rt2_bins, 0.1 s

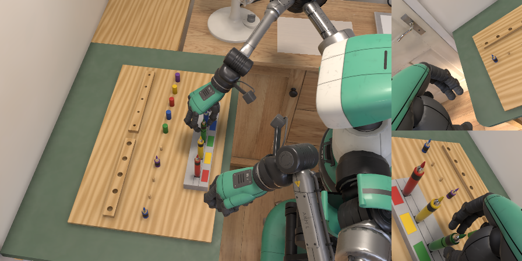R 486 -75 116, 1 -1 -100, 83 56 0, 25, tips 15 27 124, 23 66 125, 6 67 125, -10 40 66, -21 39 59. L 381 248 279, 0 -1 -100, -99 -15 1, 42, tips 15 -18 124, 23 -75 125, 6 -75 125, -10 -40 66, -21 -39 59. Base. Camera 387 697 1121, 9 -59 -80, -99 -15 0

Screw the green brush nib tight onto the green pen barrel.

0 128 128 128 129 127 129 189 128 128 128 128 128 128 128 128 128 128 128 128 128 128 128 128 128 128 128 128 128 144 128 128 128 128 128 128 128 128 128 128 128 128 128 128 128 128 128 128
